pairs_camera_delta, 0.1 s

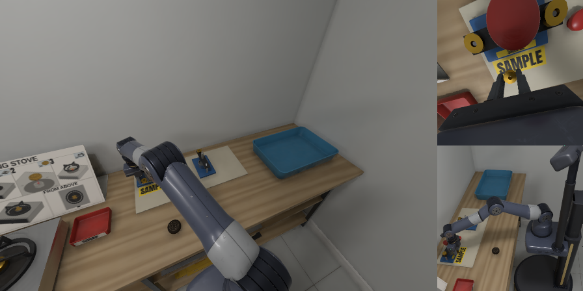R -380 175 833, 0 76 65, 93 -25 29, 27. Base. Camera 759, 0 -76 -65

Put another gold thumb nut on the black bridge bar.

position x=+46 y=-26 z=-2 rotation rx=-0.3 ry=-6.9 rz=-6.1 grip=-10 | base forward=+0 left=+0 turn_left=+0.0
